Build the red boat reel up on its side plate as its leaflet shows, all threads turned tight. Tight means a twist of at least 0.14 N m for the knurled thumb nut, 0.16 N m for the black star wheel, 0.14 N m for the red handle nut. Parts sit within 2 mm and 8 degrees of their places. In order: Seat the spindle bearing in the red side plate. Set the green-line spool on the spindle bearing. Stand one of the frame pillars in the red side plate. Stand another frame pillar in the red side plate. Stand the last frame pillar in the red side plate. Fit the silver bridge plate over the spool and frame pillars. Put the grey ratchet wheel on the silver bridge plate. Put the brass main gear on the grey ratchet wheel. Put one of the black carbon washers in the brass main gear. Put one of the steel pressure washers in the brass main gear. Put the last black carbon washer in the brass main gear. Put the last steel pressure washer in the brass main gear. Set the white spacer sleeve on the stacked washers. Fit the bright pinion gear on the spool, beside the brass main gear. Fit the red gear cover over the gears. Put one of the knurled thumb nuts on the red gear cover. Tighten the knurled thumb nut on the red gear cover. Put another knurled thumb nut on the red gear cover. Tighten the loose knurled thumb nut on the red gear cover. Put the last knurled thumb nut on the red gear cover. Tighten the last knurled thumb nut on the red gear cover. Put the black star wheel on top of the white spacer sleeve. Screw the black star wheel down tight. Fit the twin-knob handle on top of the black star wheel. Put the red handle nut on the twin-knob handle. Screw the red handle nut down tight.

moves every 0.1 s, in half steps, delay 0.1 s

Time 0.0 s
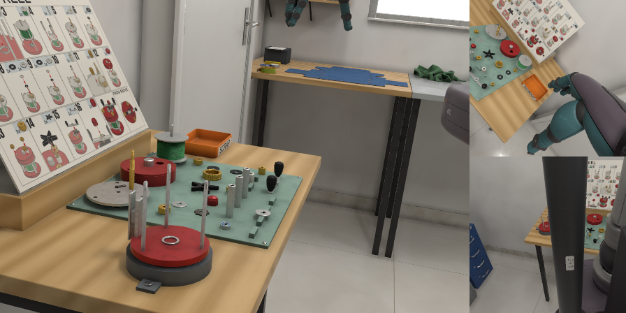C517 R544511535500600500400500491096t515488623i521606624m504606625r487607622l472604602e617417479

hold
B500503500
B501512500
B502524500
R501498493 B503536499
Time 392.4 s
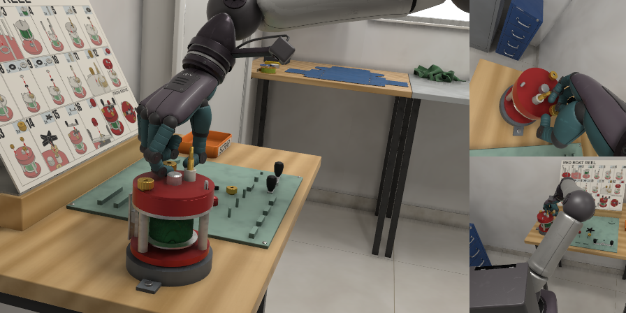C517 R486557416500600500439500420012t517528606i517566608m506543574r490540566l479539559e585487448

R483500503
R489500497i500499499
R496498496
hold
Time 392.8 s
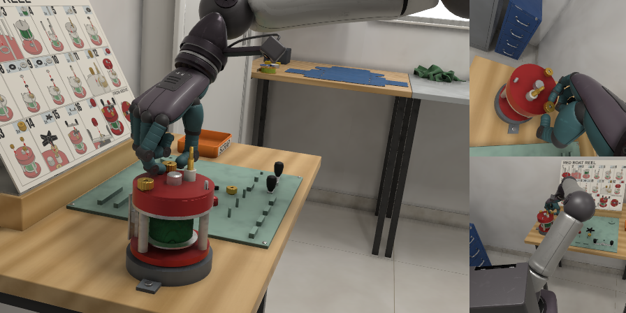C517 R483557418500600500439500420012t517528606i518566608m506543574r490540566l479539559e583488449

hold
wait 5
R501498499500494500500
R503498497501490501500t500505500i500495500
R503500497501490501500
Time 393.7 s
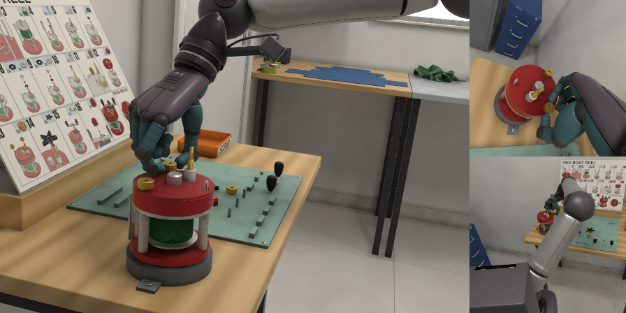C517 R483557417500600500440500420012t517528607i518566608m506543574r490540566l479539559e583488449

hold
Rt500501500i500499500
Rt501506497i502492496m500500499r500500499l500500499
Rt502515491i504484490m501500497r500500497l500500497
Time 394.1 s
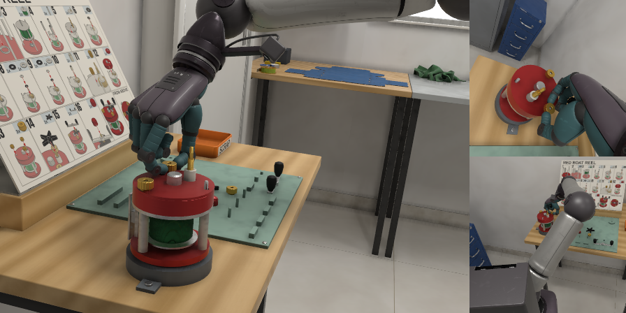C517 R483557417499600500443500418006t517532607i518563608m506543574r490540566l479539559e582489449

R500498500500502500500t503521486i505478485
R501498501500516500500t502518489i503482489m500500497r500500497
R500496503500532500500t502520489i503481489m500500497r500500497l501501498
R500494503500546500500m500500497l501501498
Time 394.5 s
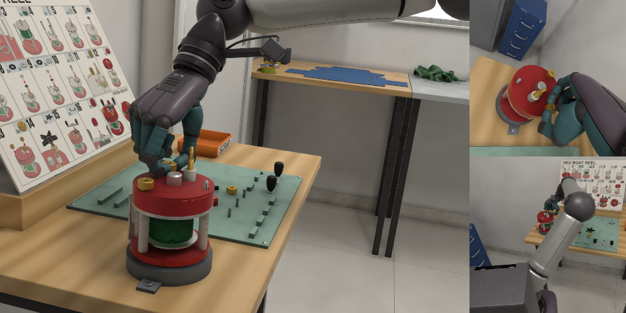C517 R483557417500600500442500418002t518535605i519559606m507543571r491540563l479539557e583489449

R499496504500552500500t502520488i504480488m500500497r500500497l501501498
R499496504500556500500m500500497r499500497l500500498
R499496504500556500500
R500496506501556501500m500500497r500501498l500500498
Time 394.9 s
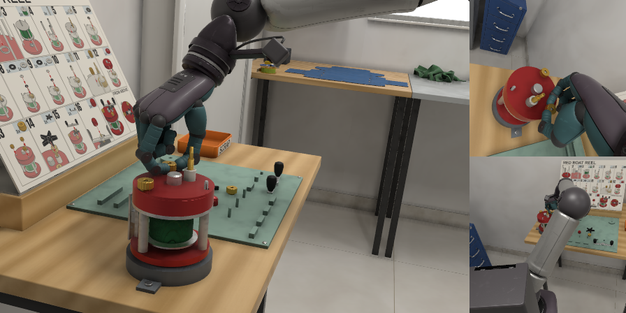C517 R483557416500600500424500435001t518535606i519559607m506543567r491540559l479540554e587483444

R500496506501554501500
R500496506501546501500
R500496506499536501500m500501498r499501499l500501499
R501496507499528501500
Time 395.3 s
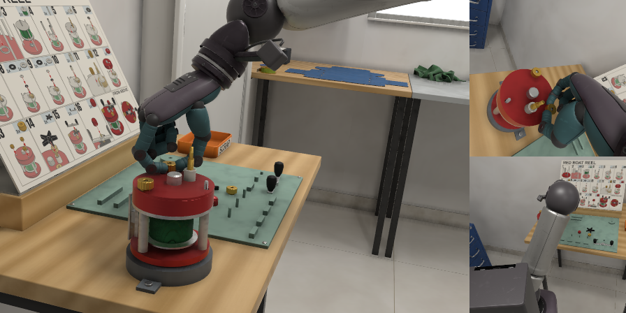C517 R483557416500600500409500458001t518535606i519558607m506543564r491541558l479540552e590476435

R501496507500524500500
R501496507500522500500m500501499r500501499l500501499
R501496507501520501500
R501496507500520500500
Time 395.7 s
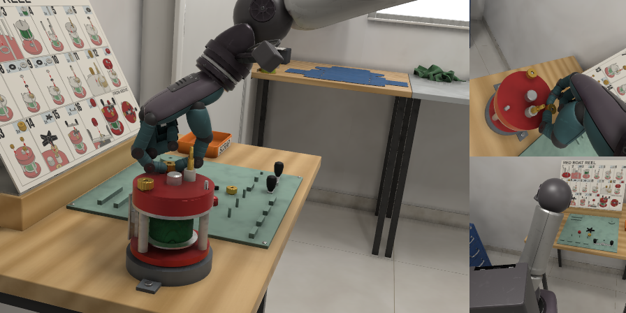C517 R483557416500600500405500470002t517535606i519558607m506544563r490542557l478541551e591474430

R501496507500520500500
R500496508500520500500
R500496508500520500500
R500496508501520501500
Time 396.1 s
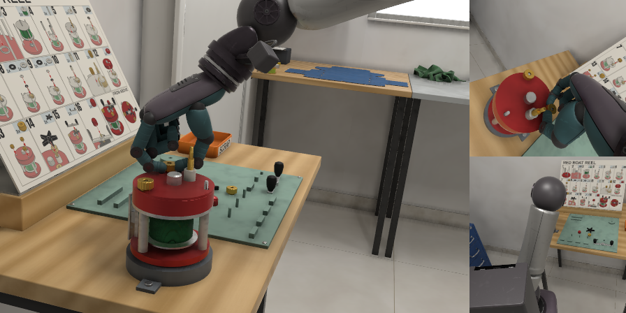C517 R483557416500600500402500480002t517535606i519558607m506545562r490542556l478542551e592472427

R501496507501520501500t504521486r500501500
R503496508500520500500
R503496508500520500500
R501496510500520500500
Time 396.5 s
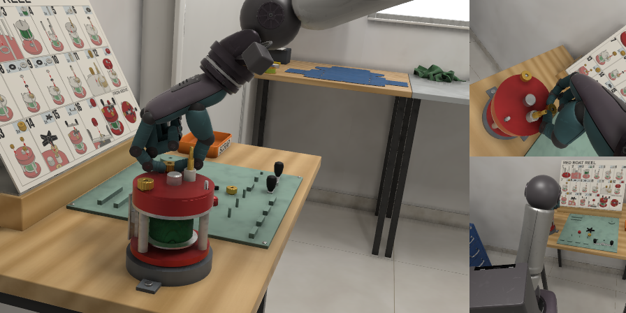C517 R483557416499600500401499489002t517535606i519558607m506545562r490543556l478542551e592471423

R501496510500520500500
R501496510500520500500
R503496508500520500500
hold
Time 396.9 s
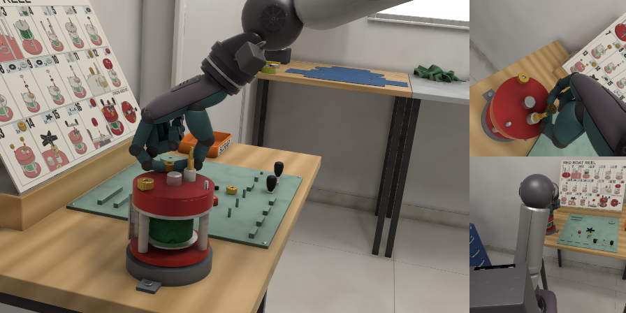C517 R483557416499600500400499499002t517535606i519558607m506545562r490543556l478542551e592470419

hold
hold
hold
hold
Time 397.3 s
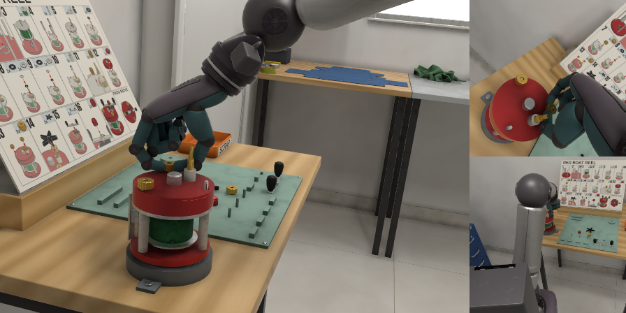C517 R483557416499600500400499504002t517535606i519559607m506545562r490543556l478542551e592469417

R501498501500500500500t505520487i504480486
hold
hold
Rt501519488i504481487
Ri504483489
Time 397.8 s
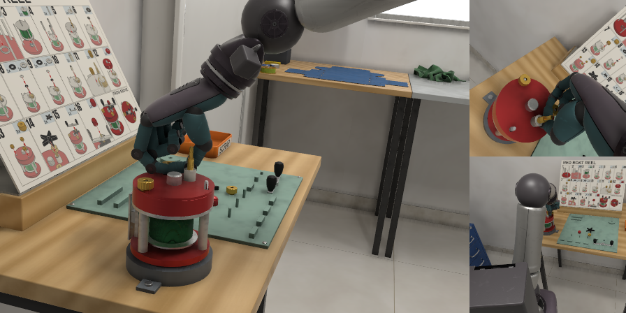C517 R483558415500600500400500503000t520543602i520550604m507545562r490543556l478542551e592469417

R501496513t501516490
Ri504484489
Rt502516488i504484488
Rt502515489i504486489m500500501
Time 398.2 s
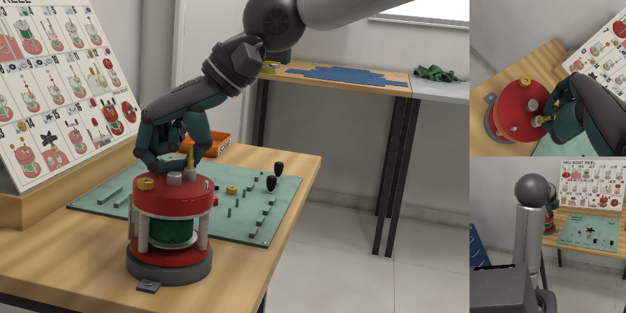C517 R483557415499600500400499503000t519543603i520550605m506545562r490543556l478542551e592469416

Rt500505496i501496495m500500503r500498502l501499502
Rt498490501i499511501m500497506r500496505l500499504
Rt498481503i498520503m500500507r500498508l501498508
Rt498480502i498521504m500499505r500499507l501498507
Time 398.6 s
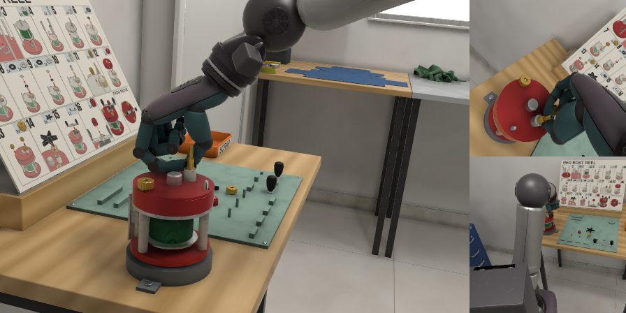C517 R483557415500600500400500503000t519542602i520552605m507543566r490540560l478541554e592469416

Rt498480504i498515503m500500506
Rt497487503i499504500m500500505r500500502
Rt499499501i499499500
Rt500504500
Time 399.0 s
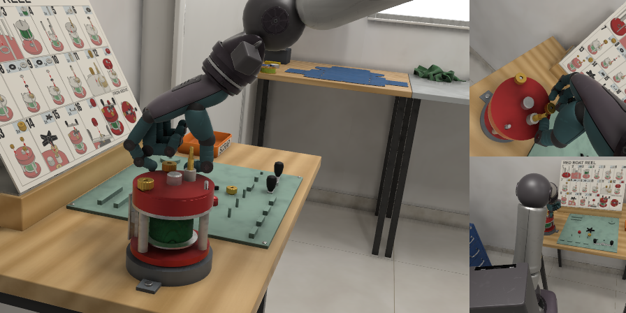C517 R483557417499600500400499504021t517521606i517570608m507543574r490540565l479539559e592469417

Ri500498500
Rt500503500i500498500
hold
hold
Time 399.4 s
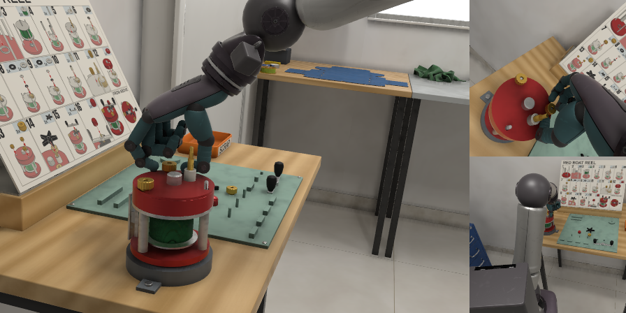C517 R483557416499600500400499504015t517526606i517568608m506544574r490540566l479539560e592469417

Rt500501500
hold
Rt500501500i500499500
R501498501500494500500
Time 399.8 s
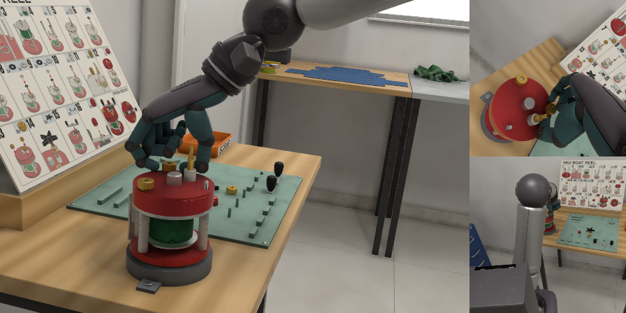C517 R483557416499600500400499504013t517527606i517567608m507544574r490540566l479539560e592469417

R501500504501468499500
R501500507501442499500
R500500508500420500500
R500498506499410501500
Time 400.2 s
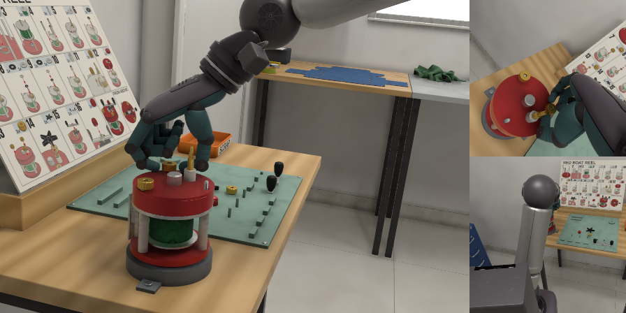C517 R483557417500600501401501487012t517528606i517566608m507544574r490540566l479539560e592470421

R500498503499404501500
R500496500497402500500
R501496499497402500500
R501498501497412500500
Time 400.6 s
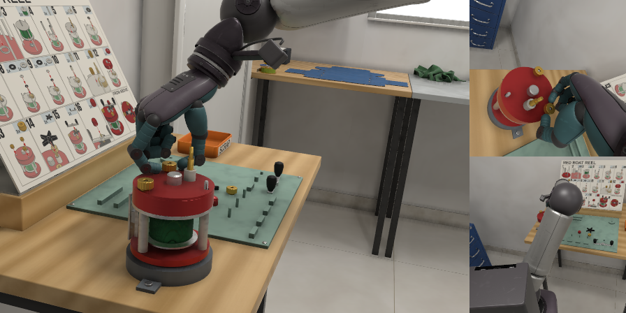C517 R483557417500600501419501441012t517528606i517566608m507544574r490540566l479539560e588479438

R501498501499438501500
hold
R503498500
hold
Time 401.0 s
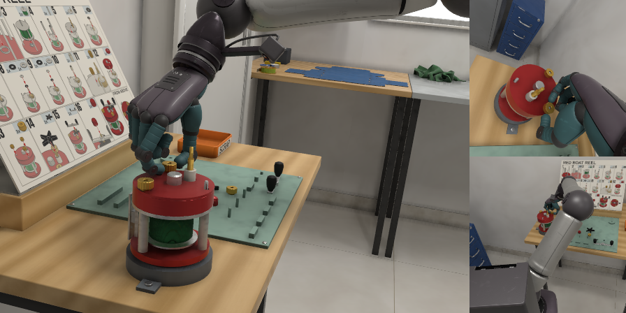C517 R483557417500600500443500418012t517528606i517566608m507544574r490540566l479539560e582488448

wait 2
Ri500499499
R501498499499500499500t500504499i501495498m500500499r500500499l500500499
Rt500504500i500495500m499500500r500500501l499500500
Rt500504500l499500500
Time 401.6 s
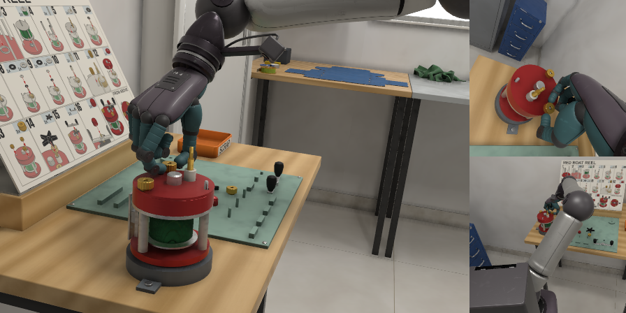C517 R483557417500600500443500418009t517529606i518564607m507544574r490540565l479539559e582488448

Ri500501501m500500501r500500501l500500501
Rt501502499i501496498l501500500
Rt502511494i503487492m500500497r500500497l501501498
Rt502514492i503483490
Ri503485491r500500497l501500497
R503496500500502500500t501514493i501486492m500500497r500500497l500500498
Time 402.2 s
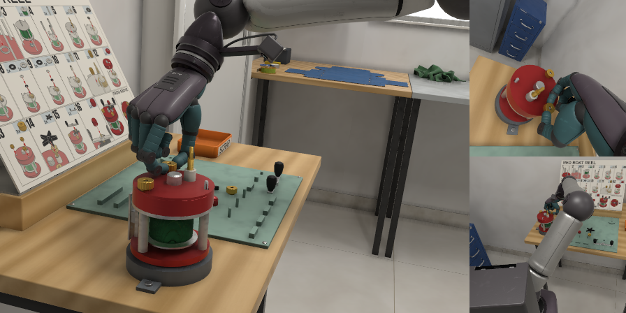C517 R483557417500600500443500418004t518533605i520560607m506544572r490540564l479540558e582489448

R501494501501516501500i497489494m500500497l500500498
R500494500501532501500t501509496i497492496r500500497l500500498
R497494506501546501500t502511494i502490494m500500497r500500497l501501498
R497496506499552501500t502513492i503488492m500500497l500501498
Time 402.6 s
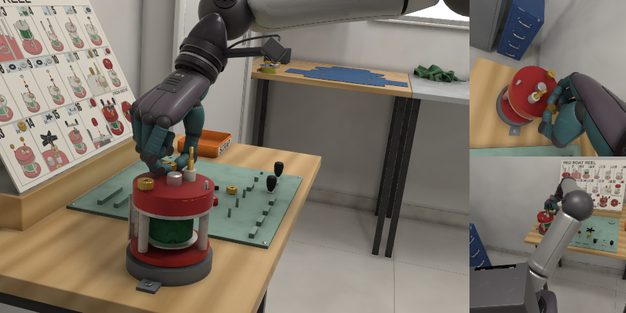C517 R484557416500600500439500421002t518534605i518558606m506544569r491540561l479540555e583487447

R497496506499556501500t502516491i503486491r500500497l500501498
R497496506499556501500t502518489i503484489m501500497r499501498l500500498
R496494510501558501500i503485490r499501498l500501498
R496492513501556501500t500517491i504482489m500501498
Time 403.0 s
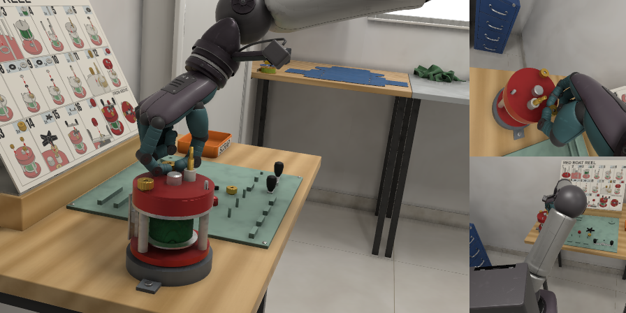C517 R484558416501600499420500440000t521539603i519555605m506544565r490540558l479541553e588481441

R496490513501548501500t499517491r500501499l500501499
R497490514501536501500t499517490i503483489m500501499
R499492516499528501500t500518488i504482487r500502499
R499494516499522501500t500519487i504481486
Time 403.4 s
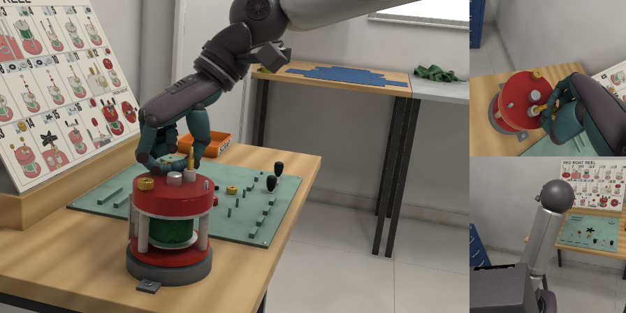C517 R484557415500600500408500462000t521542604i519552606m506545563r490541557l478542551e590475432

R499494516499522501500t500520486i504480485
R503500503500496500500
Rt501521485i505479484
Rt501521484i505479483
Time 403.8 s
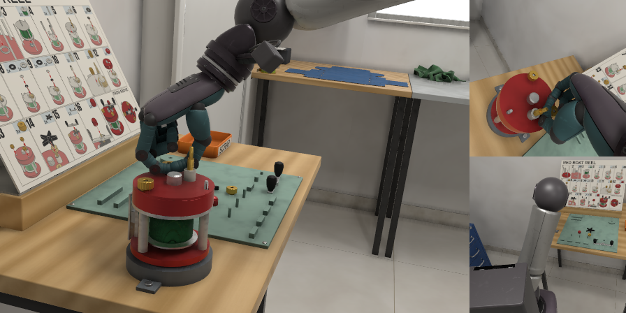C517 R483557415500600500404500470000t521542605i520551607m507545563r490543556l478542551e591473429

Rt501522483
R501500507t500518487i504483486
R501498501t500517488i504484487m500500501
Rt500516489i504485488r500500501l500499501
Rm500500502
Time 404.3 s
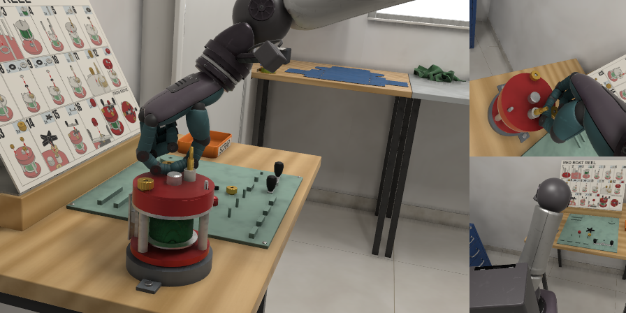C517 R484557415500600500406500466000t521543606i519551608m507545563r490543556l478542551e591474430

Rt499515489
R501498501i503486489r500500501
Rl501500501
Rt499514489
Rt499513489i503487489m500499501
Rt499512489i503488489
Rt499506493i502494493m500500502r500499502l501500501
Rt498494498i500507498m500500502r500500503l500500503
Rt497483501i498518500m499500507r500499505l500499504
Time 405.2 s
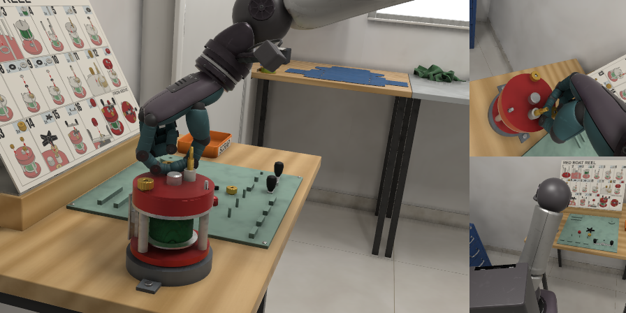C517 R484557415500600500406500466000t521543606i519551608m507544566r490542558l479541553e591474430

Rt497482501i498519502
Rt497485502
Rt499495501i500504501m500500503r500500502l500500502
R501500501500494500500t499500500r500500502
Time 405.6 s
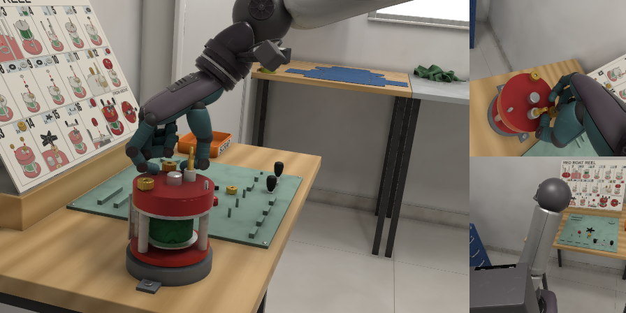C517 R483557415500600500406500466016t518526606i517569608m506544572r490541563l478540557e591474430

R503502506500490500500i500498500
R501502507500482500500r500499501
R500500508500474500500t500501500i499498499r500499501l501499501
R500500508500466500500i500498500
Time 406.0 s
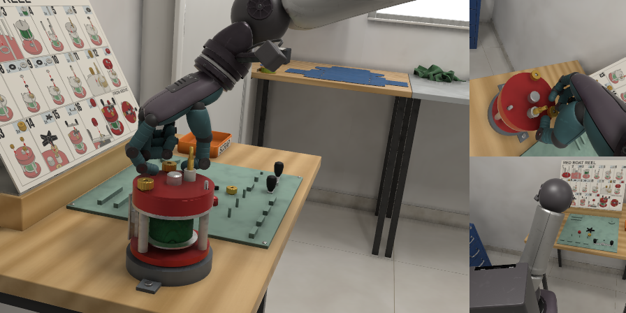C517 R484557415500600500408500462016t517526606i518569608m506544574r490541565l478540559e590475432

R499500507500460500500t500501501i500498500
R500498508500456500500t500501500
R500498506500454500500t500501500
R501500507500454500500i500499500
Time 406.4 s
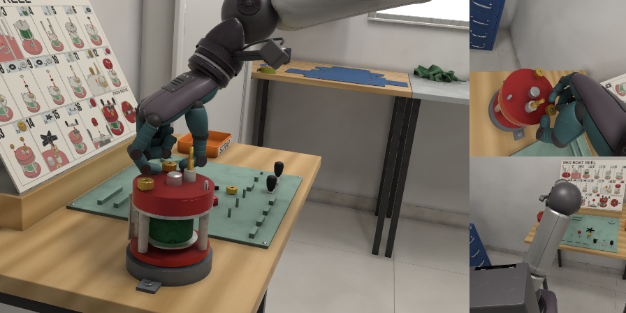C517 R483557416500600500417500445014t517526606i517567608m506544574r490540566l479539560e588479439

R500498506499456501500
R500498506499460501500
R500498506500464500500
R501498504500470500500i500501500
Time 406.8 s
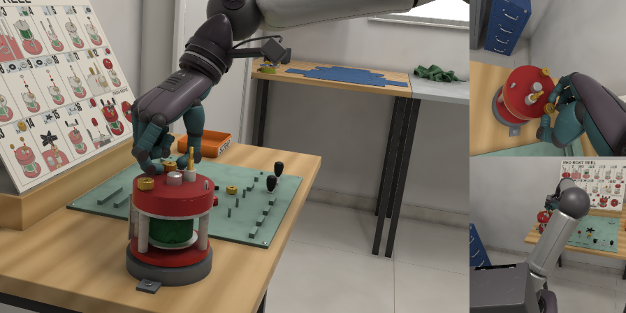C517 R483557417500600500432500427013t517527606i517566608m506544574r490540566l479539560e585485445

R500500503500476500500
hold
Ri500499500
hold
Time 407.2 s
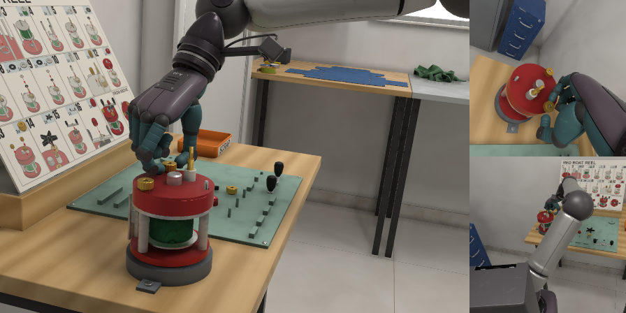C517 R483557418500600500443500418013t517527606i518567608m506544574r490540566l479539560e582488448

hold
R504498496t500502500i500498500
R503496494t500504499i500496499m500500499
R503496494t501511496i502489495m500500497r500500498l500500498
Rt502519491i503483490r500500497l500500497
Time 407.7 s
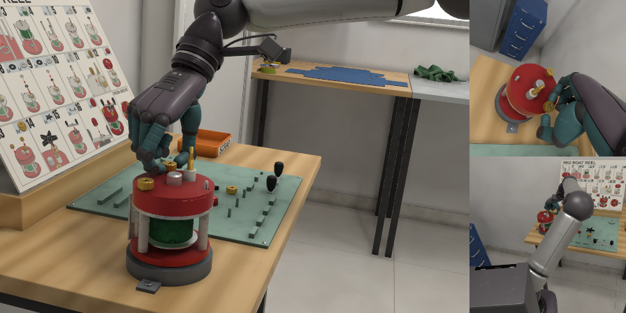C517 R483557418500600500444500417011t517529606i517565608m506544574r490540566l479539560e582489448

R503498497t503521489i504480487m500500497l501500497
R503498497500502500500i504481488m500500497r500500497l501501497
R503498497500516500500t502517492i504482490m500500497r500500497
R503498497500532500500t501515492i503483490m500500497l500500498
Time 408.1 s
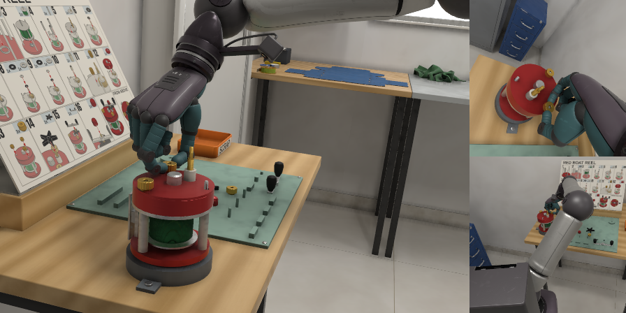C517 R483557418500600500444500417004t518534605i518563607m506544570r490540563l479539556e582488448

R503498497500544500500t502517490i504481488m500500497r500500497l500500498
R503498497500552500500t503520488i504480486m500500497l500500498
R503498497499554501500i504480486m500500497r500501497l500501498
R503498500499554501500t505522488i505478486m500500497l500501498
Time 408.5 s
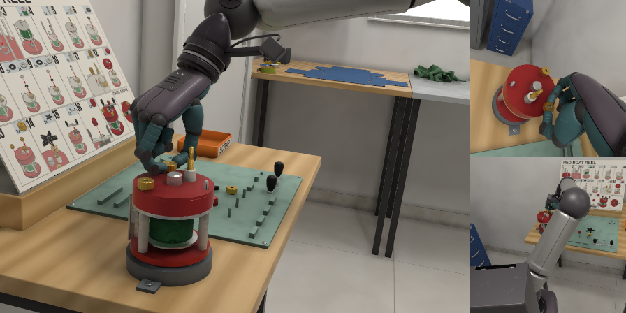C517 R483557417501600500429501429004t516534605i518561607m506544566r491540559l479540553e585484444

R503498500500554503500i504478486m500501498
R503498500501556501500t507522487m500501498r499501499l500501499
R503498500501556501500
R503498500500556500500
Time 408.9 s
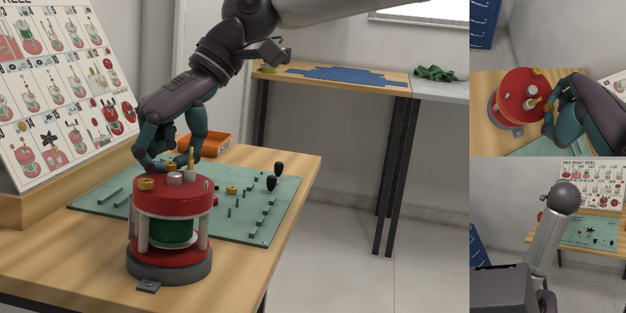C517 R483557417501600500412501452003t514534605i518560608m506545563r490541557l479541552e589477436

R503498500499556501500r500501499
R504498501500556503500
R504498501500556503500
R504498501501552501500
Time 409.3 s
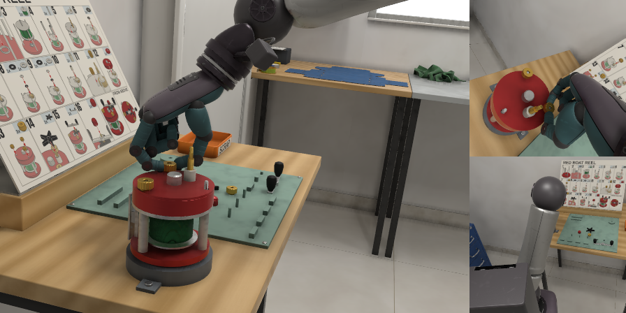C517 R483557417501600500402501480003t514535605i519560608m506545562r490542556l478541551e591472425

R503498503501540501500
hold
hold
Rt509522486r500501499
